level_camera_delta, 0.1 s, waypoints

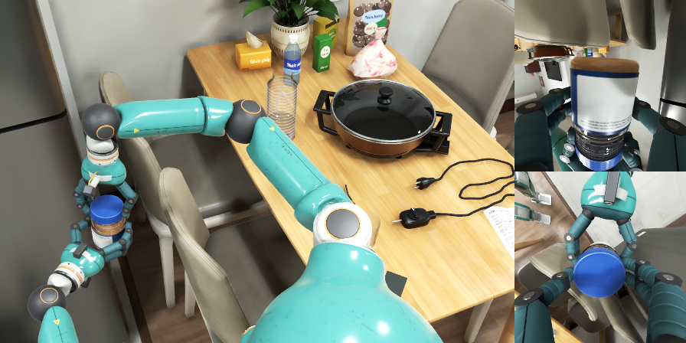R -330 913 859, -13 99 -3, -98 -13 15, 64, tips 0 -43 145, 12 37 147, -12 39 147. L -333 976 867, 35 6 94, -93 -13 35, 69, tips 0 46 145, 12 -40 146, -12 -40 146. Camera 1955, 0 68 73, 100 0 0

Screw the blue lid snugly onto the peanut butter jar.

R500506500513484501485t500528494i500479496m500477496 L500499500500500500485t500471495i500523496m500523496
